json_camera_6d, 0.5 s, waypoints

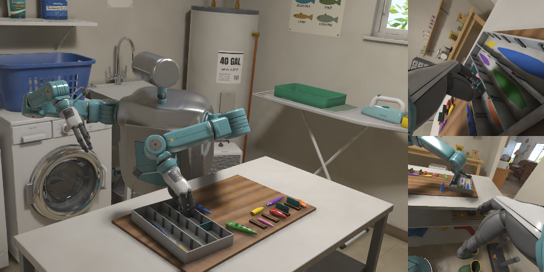R -416 21 1543, 39 83 40, 27 32 -91, 96, tips 15 -12 123, 21 106 124, 4 106 125. L -57 234 1326, 22 91 36, -62 -15 77, 0, tips 15 -41 124, 24 -54 125, 7 -54 125. Base. Camera 674, 7 -95 -31
{"right": {"position": [-0.416, 0.021, 1.543], "rotation": [0.882, -0.461, 0.100, 0.269, 0.317, -0.909], "gripper": 0.096, "thumb": [0.015, -0.012, 0.123], "index": [0.021, 0.106, 0.124], "middle": [0.004, 0.106, 0.125]}, "left": {"position": [-0.057, 0.234, 1.326], "rotation": [-0.751, 0.393, -0.531, -0.623, -0.155, 0.766], "gripper": 0.000, "thumb": [0.015, -0.041, 0.124], "index": [0.024, -0.054, 0.125], "middle": [0.007, -0.054, 0.125]}, "base": [0.000, 0.000, 0.000]}

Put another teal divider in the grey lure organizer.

{"right": {"position": [-0.416, 0.021, 1.543], "rotation": [0.882, -0.461, 0.100, 0.269, 0.317, -0.909], "gripper": 0.096, "thumb": [0.015, -0.012, 0.123], "index": [0.021, 0.106, 0.124], "middle": [0.004, 0.106, 0.125]}, "left": {"position": [-0.057, 0.236, 1.326], "rotation": [-0.752, 0.390, -0.531, -0.623, -0.156, 0.767], "gripper": 0.000, "thumb": [0.015, -0.042, 0.123], "index": [0.024, -0.054, 0.125], "middle": [0.006, -0.054, 0.124]}, "base": [0.000, 0.000, 0.000]}
